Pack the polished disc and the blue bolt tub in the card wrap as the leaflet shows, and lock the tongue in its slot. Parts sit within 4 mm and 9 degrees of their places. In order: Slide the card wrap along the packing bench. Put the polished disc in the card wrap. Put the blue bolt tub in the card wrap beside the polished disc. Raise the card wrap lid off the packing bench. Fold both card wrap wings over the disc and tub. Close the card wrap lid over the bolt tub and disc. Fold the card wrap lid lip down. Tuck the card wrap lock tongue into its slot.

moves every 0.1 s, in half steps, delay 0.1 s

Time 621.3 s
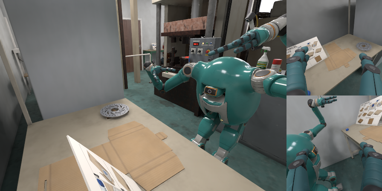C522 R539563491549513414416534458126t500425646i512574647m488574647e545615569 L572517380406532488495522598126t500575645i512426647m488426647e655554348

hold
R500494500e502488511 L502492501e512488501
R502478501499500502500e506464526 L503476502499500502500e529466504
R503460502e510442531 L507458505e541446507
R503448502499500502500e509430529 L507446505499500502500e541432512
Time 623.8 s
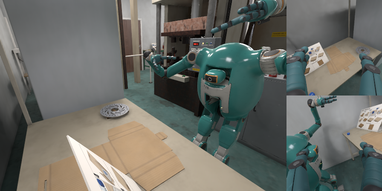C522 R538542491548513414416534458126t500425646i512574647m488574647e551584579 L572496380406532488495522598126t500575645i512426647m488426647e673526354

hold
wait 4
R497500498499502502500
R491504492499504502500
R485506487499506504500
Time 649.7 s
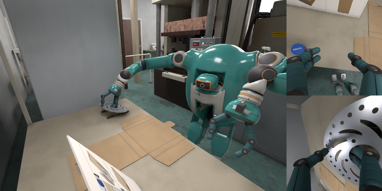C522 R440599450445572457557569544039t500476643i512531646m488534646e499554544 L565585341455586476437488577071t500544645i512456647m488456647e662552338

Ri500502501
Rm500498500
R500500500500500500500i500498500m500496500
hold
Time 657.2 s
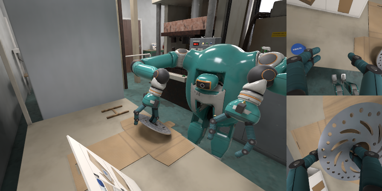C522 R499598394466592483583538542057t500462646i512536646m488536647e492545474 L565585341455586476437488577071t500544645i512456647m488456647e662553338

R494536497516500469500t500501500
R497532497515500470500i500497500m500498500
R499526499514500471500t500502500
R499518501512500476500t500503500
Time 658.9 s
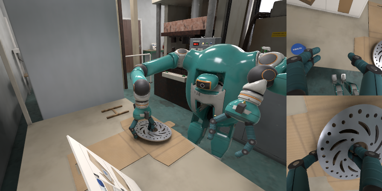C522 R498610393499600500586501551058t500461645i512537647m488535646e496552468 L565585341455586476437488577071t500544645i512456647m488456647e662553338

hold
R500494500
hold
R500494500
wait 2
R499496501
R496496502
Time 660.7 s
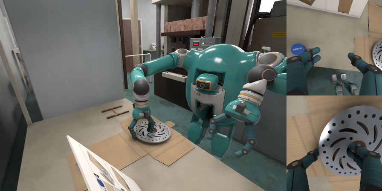C522 R497609393499600499586501551069t500456646i512542647m488541647e495551468 L565585341455586476437488577071t500544645i512456647m488456647e662553338

Rt500497500m500504500 L500500500
Ri500501500
hold
hold
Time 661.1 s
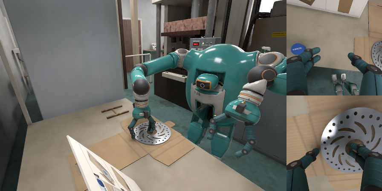C522 R497609393499600500586501551077t500452646i512546647m488547647e495551468 L565585341455586476437488577071t500544645i512456647m488456647e662553338

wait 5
R500502500
hold
hold
hold
R500474500
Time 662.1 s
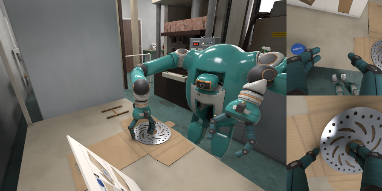C522 R497610393499600500586501551077t500452646i512546647m488546647e495551468 L565585341455586476437488577071t500544645i512456647m488456647e662553338

R499448499
R499422499
R500414500
R500442500
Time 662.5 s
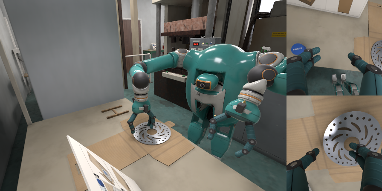C522 R497599393499600499586501551077t500452646i512546647m488546647e495546467 L565585341455586476437488577071t500544645i512456647m488456647e662553338

R500482500
hold
hold
R494488500500484506500 L507494493500498500500
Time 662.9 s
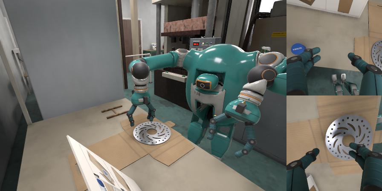C522 R497592393499600500586501551077t500452646i512546647m488546647e494543467 L565585341455586476437488577071t500544645i512456647m488456647e662553338

R489478500499470510500 L514490486500496497500
R482478499499464513500 L515490484500494497500
R476486499499464513500 L514490483500494497500
R473488502499464513500 L514490483500494497500
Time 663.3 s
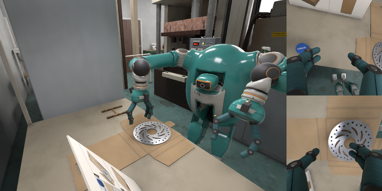C522 R495589393493600498575507566077t500452646i512546647m488546647e494540468 L567583338456586475435489575071t500544645i512456647m488456647e663551338

R472490501499464513500 L514490483498496496500
R472492501499464513500 L517494483498496496500
R472494501500466511500 L518500481499494499500
R472496501500464511500 L518502478499494499500
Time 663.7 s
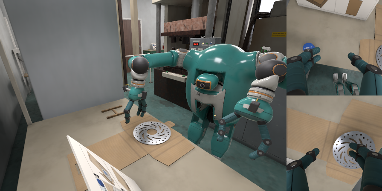C522 R489587393484599494553514584077t500452646i512546647m488546647e493538470 L570581334460587473432491572071t500544645i512456647m488456647e665548338

R472498501499464513500 L517504480500494497500
R470498502499464513500 L517504480500494497500
R472498501497466511500 L518504478500494497500
R472500501497466511500 L518506478500496497500
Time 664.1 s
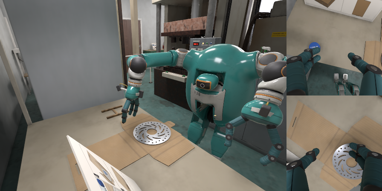C522 R482586393478597488527518595077t500452646i512546647m488546647e491537474 L574582330462588470428492569071t500544645i512456647m488456647e669547339

R470502502500464511500 L518508481498496496500
R469502501499464513500 L518508481498494496500
R472502501499466513500 L515510481500494497500
R470502502499464513500 L515510481500494497500
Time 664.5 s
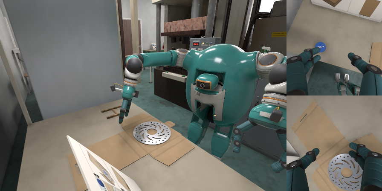C522 R475586393473594480498520598077t500452646i512546647m488546647e490537479 L578584325466589468425495566071t500544645i512456647m488456647e671546340

R470502502497464511500 L517510480499494499500
R470506502497464511500 L515510481499496499500
R472508501499464513500 L515512481500496497500
R472508501500466511500 L514516483500494497500
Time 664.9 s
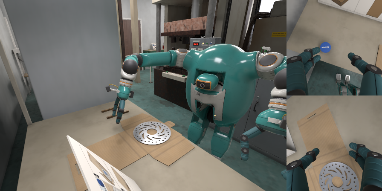C522 R469587393471591471470520593077t500452646i512546647m488546647e488537484 L582586321468589467423496563071t500544645i512456647m488456647e674546340

R472508501500466511500 L512518487498494496500
R472512501499464513500 L511520488498494496500
R473514502497464511500 L511520486500494497500
R479520502497464511500 L511520486500496497500
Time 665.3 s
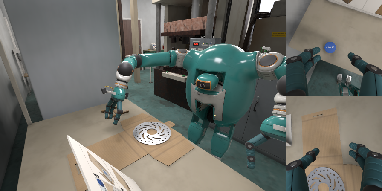C522 R462589393471588463444516582077t500452646i512546647m488546647e487539489 L585590318472590465420499560071t500544645i512456647m488456647e675546341

R484522502499468513500 L511516488500496497500
R493514502499480507500 L507510493
R497504500
R500500500500500500500
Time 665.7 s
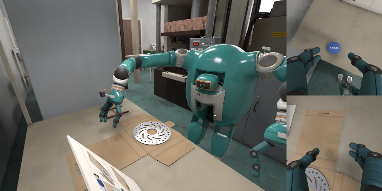C522 R459592393474586456426512567077t500452646i512546647m488546647e487541492 L587593315475590464418500558071t500544645i512456647m488456647e676547341

hold
L499508499
L488542486
L481576474
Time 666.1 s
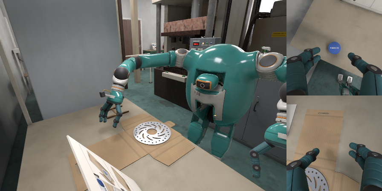C522 R459592393474586456426512567077t500452646i512546647m488546647e487541492 L587594315475590464418500558071t500544645i512456647m488456647e676547341

L484572476
L490546485
L496526493
L499516499
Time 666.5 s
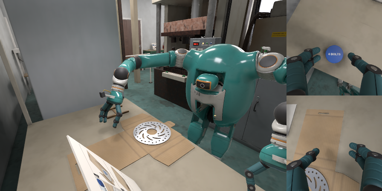C522 R459593393474586456426512567077t500452646i512546647m488546647e487541492 L584608310475590465418500558071t500544645i512456647m488456647e672555341

L500508500
hold
hold
hold
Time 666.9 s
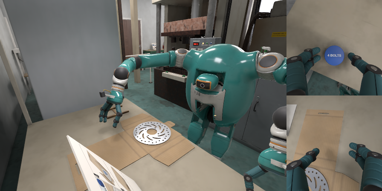C522 R459592393474586456426512567077t500452646i512546647m488546647e487541492 L583610310475590464418500558071t500544645i512456647m488456647e672556341

Lt500491500i500508500m500508500
Lt500488500i500512500m500512500
Lt500488500i500512500m500512500
Lt500499500i500501500m500501500
Lt500495499i500503499m500503499
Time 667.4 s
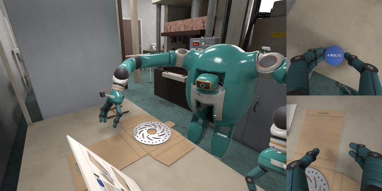C522 R459593393474586456426512567077t500452646i512546647m488546647e487541492 L583610310475590464418500558049t500533646i512467647m488467647e672556341

Lt500491498i500507499m500507499
Lt500487498i500510499m500510499
Lt500491498i500508499
Lt500490498i500509499m500508499
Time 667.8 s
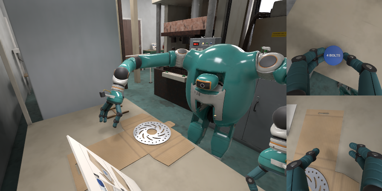C522 R459593393474586456426512567077t500452646i512546647m488546647e487541492 L583610310475590464418500558042t500529645i512469646m488470646e672556341

Lt500490498
hold
Li500509498
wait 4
L500490500
L497476506
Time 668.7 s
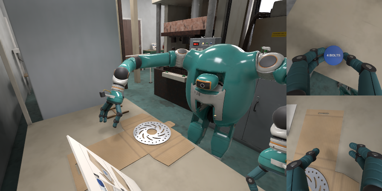C522 R459592393474586456426512567077t500452646i512546647m488546647e487541492 L583610310475590464418500558042t500529645i512470646m488470646e672556341

L478460529500508500500
L455456556501516499500
L439464572501520496500
L434476581501522496500
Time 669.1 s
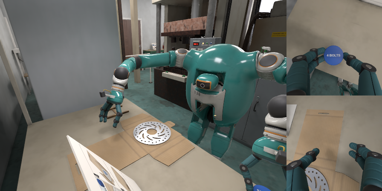C522 R459592393474586456426512567077t500452646i512546647m488546647e487541492 L578603316473590466422500562041t500529645i512470646m488470646e669555340

L432484582503522497500
L432488582503520497500
L432492582503520497500
L432492582503522497500
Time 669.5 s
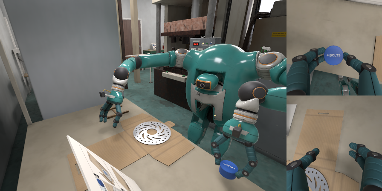C522 R459592393474586456427512567077t500452646i512546647m488546647e487541492 L564599334471591472433501574041t500529645i512470646m488471646e653557339

L431494583503522497500
L432496582503520497500
L432498582503520497500
L431498583503522497500
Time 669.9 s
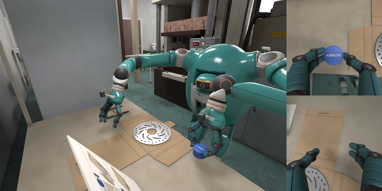C522 R459593393474586456427512567077t500452646i512546647m488546647e487541492 L549597353469593478446501584041t500529645i512470646m488471646e635560340

L432500582503522497500
L432502582503520497500
L432504582503520497500e419506541
L432504582501522499500
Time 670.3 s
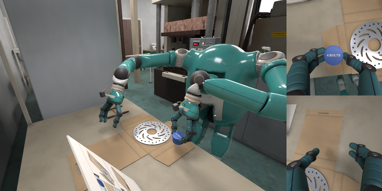C522 R459592393474586456427512567077t500452646i512546647m488546647e487541492 L533597371469594485460501592041t500529645i512470646m488471646e616560347

L432508582501522499500
L434510581501520499500
L445516569503518497500
L455520556501516499500
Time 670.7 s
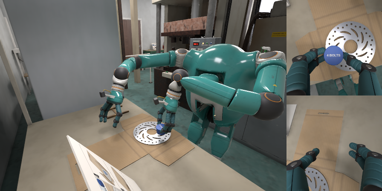C522 R459593393474586456427512567077t500452646i512546647m488546647e487541492 L519599390469595491475501597041t500529645i512470646m488471646e600560357

L468518539500512500500
L479512524500506500500
L489506512
L496500504501502501500
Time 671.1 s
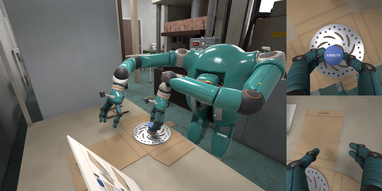C522 R459593393474586456427512567077t500452646i512546647m488546647e487541492 L511603399470595495484501599041t500529645i512470646m488471646e592560365

hold
L501500499
hold
hold
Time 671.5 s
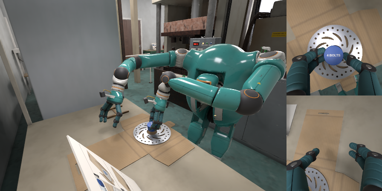C522 R459592393474586456426512567077t500452646i512546647m488546647e487541492 L510603400469595495485500599041t500529645i512470646m488471646e592560365

L499508504
L499518507
L497520506
L499516501
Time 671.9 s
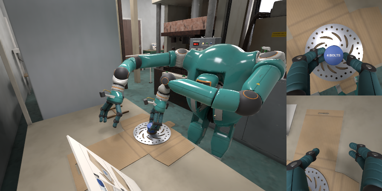C522 R459593393474586456426512567077t500452646i512546647m488546647e487541492 L510606400469595495485500599041t500529645i512470646m488471646e592561365

L499512499499500504500
L499508499497500511500
L503508500496500518500e524526487
L507510498498500520500
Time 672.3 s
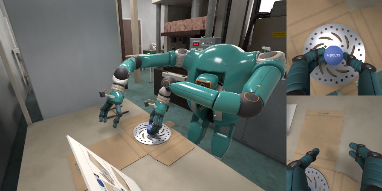C522 R459593393474586456426512567077t500452646i512546647m488546647e487541492 L510608400464593494485500599041t500529645i512470646m488471646e593563365

L506506500499500513500
hold
hold
hold
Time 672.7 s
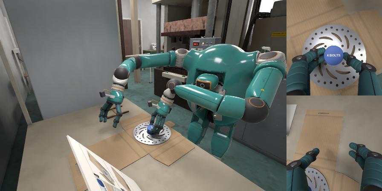C522 R459592393474586456426512567077t500452646i512546647m488546647e487541492 L510609400456590493485500599041t500529645i512470646m488471646e597567363

Lt500495499i500504499m500504499
Lt500499500i500501500m500500501
Lt500501500i500499500m500498500
Lt500503500i500497500m500497500
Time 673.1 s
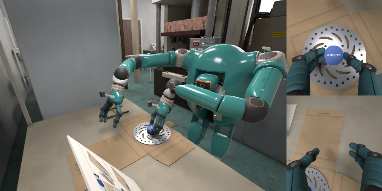C522 R459592393474586456426512567077t500452646i512546647m488546647e487541492 L510609400457590493485500599043t500530645i512469647m488470647e597567363

Lt500504500i500496500m500496500
Lt500508500i500492500m500493500
Lt500507500i500494500
Lt500505500m500495500
hold
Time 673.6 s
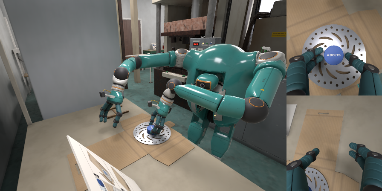C522 R459593393474586456426512567077t500452646i512546647m488546647e487541492 L510609400457590493485500599057t500538645i512463647m488464647e597567363

hold
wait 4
L500476500
L500454500
L500448500
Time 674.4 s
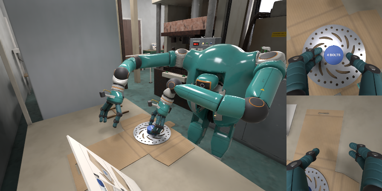C522 R459593393474586456426512567077t500452646i512546647m488546647e487541492 L510607400457590493485500599061t500540645i512461647m488461647e597566362

L501458501
L500474500
hold
hold
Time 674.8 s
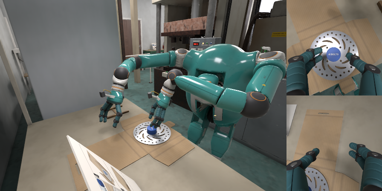C522 R459592393474586456426512567077t500452646i512546647m488546647e487541492 L510598400456590493485500599061t500540645i512461647m488461647e595561362

hold
R497488500496508493500t500504500i500496500m500496500 L487482473509486503500t500496500i500504500m500504500
R492478500491516486500t500512500i500488500m500489500 L475466445519474507500t500488500i500512500m500512500
R486484500490518485500m500489500 L469472431523472508500t500488500i500512500m500512500
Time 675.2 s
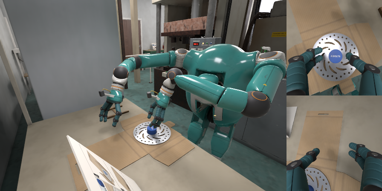C522 R459591393475586455430516569073t500454646i512544647m488545647e487541493 L508595396456589494478495597057t500538646i512463647m488463647e595561361

R482498502490520485500t500511500i500488500m500488500 L467490427523472508500t500488500i500512500m500512500
R479508505490520485500t500512500i500488500m500488500 L466498423521470507500t500498500i500501500m500501500
R480514503488518483500t500512500i500488500m500487500 L466500423521470507500t500492498i500506499m500506499e504508501
R480520503488520483500t500512500i500488500m500487500 L464504424521472507500t500496500i500504500m500504500
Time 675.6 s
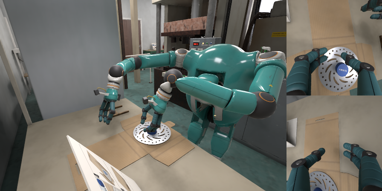C522 R455591394479585452444530577043t500470646i512529647m488530647e487542494 L501593380452588499457477588035t500526646i512474647m488474647e598560359

R484524502490520485500t500507498i500494498m500494498 L466508426520472508500t500496500i500505500m500505500
R489528503490518485500t500503500i500497500m500496500 L464510424521470509500t500500501i500501500m500502500
R490526502490518485500t500506498i500495498m500494498 L464512424521470509500t500490497i500508498m500508498
R490526502490520485500t500514495i500489497m500488497 L465516427520470508500t500499500i500502500m500503500
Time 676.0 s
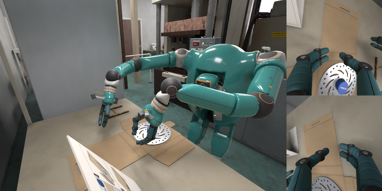C522 R451596394482583448460542581025t500478645i512521646m488521646e487546495 L493595363447585503441461571026t500522645i512479646m488478647e597561360

R493528502490520485500t500502500i500499500m500498500 L466522429521470507500t500494498i500504499m500505499
R494530503490520485500t500505499i500496499m500496499 L470534436521472507500t500503502i500499501m500499501
R496526502490518485500t500493503i500505502m500506502 L475542445519472507500i500499501
R499516499493510490500 L485530469511482505500
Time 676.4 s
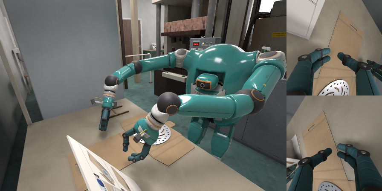C522 R450603394484581443480554582012t500486643i512516645m488514645e488551496 L485602347442581504429447546019t500519645i512481646m488482646e591559365

L496510490t500502500
Lm500499500
hold
hold
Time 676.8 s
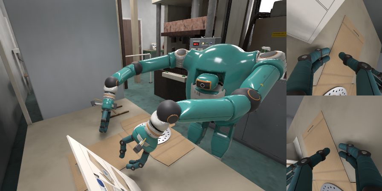C522 R450603394484580442482555582022t500480645i512519646m488519647e488552496 L485603346440580504429445543022t500520645i512481647m488481647e591559366

hold
hold
R500502500
hold
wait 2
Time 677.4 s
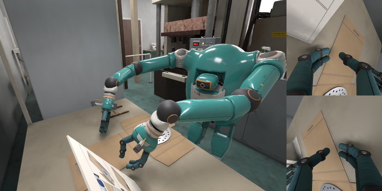C522 R450603394484580443482555582022t500480645i512519646m488519647e488552496 L485603346440580504429445544022t500521645i512481647m488481647e591559366

R504514493 L499518501
R510528484 L496534502
R510532484 L494536506
R507522487 L492524509
